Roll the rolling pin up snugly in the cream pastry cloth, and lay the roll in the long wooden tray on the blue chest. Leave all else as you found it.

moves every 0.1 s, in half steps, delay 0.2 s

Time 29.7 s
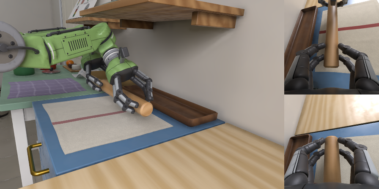C516 R495544380552568448418524448030t519477646i518523647m482525647r482475647e421508347 L462544433552568448418524449031t519523647i518476647m482475647r482525647e371506414

R431532456495502507500m500471488 L432532458495502507500r500469488
R455542473493502509500r500529488 L457540473495502507500r500469487
R476540485m500470488 L476538485495502507500m500531488
R489526491496502504500 L489524493
Rr500530488 L495510495498502502500m500531487
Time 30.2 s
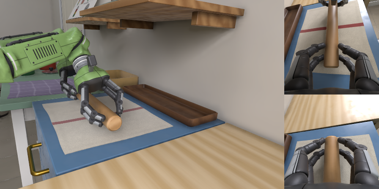C516 R480551370549568446417519448030t519477646i518523647m482525647r482475647e411514336 L447551423549569446416518448031t519523647i518476647m482475647r482525647e360512405

Lr500468487
R498498498 Lm500532487
Rm500469487r500530487
Rt500498500i500502500m500471488r500529488 Lt500501500i500499500m500531487r500469487
Rt500493500i500508500m500476490r500523489 Lt500507500i500493500m500525489r500474489
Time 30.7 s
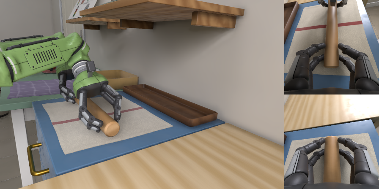C516 R479553369548568445416518448030t519477646i518523647m482525647r482475647e411514336 L446552423548568445416517449031t519523647i518476647m482475647r482525647e360512405

R498496498t500487500i500513500m500483492r500517492 L498496498t500512500i500488500m500519491r500481491
R498494498t500485500i500515500m500490494r500510494 L498494498t500516500i500484500m500512494r500488494
R498494498i500511500m500493495r500508495 L498494498t500511500m500509495r500490495
Rm500495497r500505497 Lm500506497r500493496
Rm500497499r500502499 L498496498m500503498r500495497
